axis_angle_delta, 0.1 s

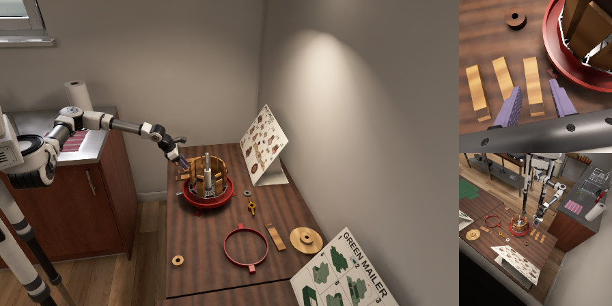R 831 59 883, 45 -22 -86, -42 -91 1, 44. Base. Camera 302 -956 1730, 52 64 -57, 79 -62 2

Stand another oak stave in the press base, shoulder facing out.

position: 1.1 0.7 -2.8; rotation: -0.28 -0.79 -0.55 5.4
base: 0.0 0.0 0.0
